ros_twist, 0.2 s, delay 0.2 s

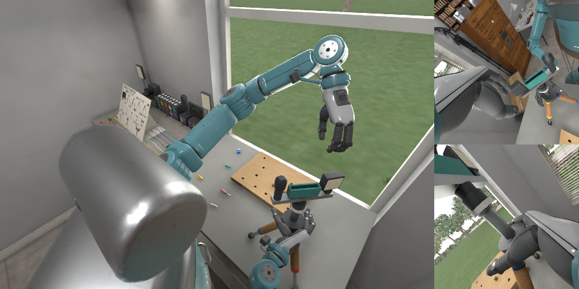R 422 228 233, 8 99 -9, 100 -9 -2, 95, tips 15 -9 124, 24 102 126, 7 101 125. L 485 273 503, 2 -2 -100, -15 99 -2, 36, tips 15 -21 124, 24 -72 125, 6 -72 125. Base. Camera 215 -142 863, -4 76 -65, 100 0 -6

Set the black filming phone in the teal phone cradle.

right_twist: {linear: {x: -0.006, y: -0.084, z: 0.013}, angular: {x: 0.00, y: 0.00, z: 0.00}}
right_gripper: {position: 0.094}
right_thumb: {thumb_x: 0.000, thumb_y: 0.000, thumb_z: 0.000}
right_index: {index_x: 0.000, index_y: 0.000, index_z: 0.000}
right_middle: {middle_x: 0.000, middle_y: 0.000, middle_z: 0.000}
left_twist: {linear: {x: 0.000, y: 0.000, z: 0.000}, angular: {x: 0.00, y: 0.00, z: 0.00}}
left_gripper: {position: 0.036}
left_thumb: {thumb_x: 0.000, thumb_y: 0.000, thumb_z: 0.000}
left_index: {index_x: 0.000, index_y: 0.000, index_z: 0.000}
left_middle: {middle_x: 0.000, middle_y: 0.000, middle_z: 0.000}
cmd_vel: {linear: {x: 0.000, y: 0.000}, angular: {z: 0.00}}
